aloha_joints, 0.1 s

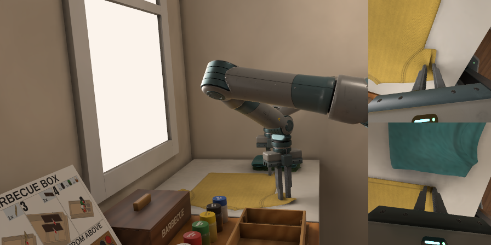R joints 91 41 -105 105 86 -76 137, 591 -217 794, 1 -1 -100, -95 -31 -1, 18. L joints 105 16 -123 126 -95 58 66, 429 44 794, 0 -1 -100, -66 -75 1, 18. Torso joints 625. Base. Camera -111 1262 1258, 62 -77 -13, -79 -61 -8
[1.831, 0.276, -2.138, 2.198, -1.657, 1.019, 1.157, 0.14, 1.588, 0.712, -1.829, 1.832, 1.505, -1.329, 2.387, 0.14, 0.625, 0.000, 0.000, 0.000]

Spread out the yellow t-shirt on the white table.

[1.827, 0.276, -2.141, 2.195, -1.660, 1.018, 1.156, 0.12, 1.584, 0.711, -1.831, 1.826, 1.506, -1.327, 2.382, 0.12, 0.624, 0.000, 0.000, 0.000]
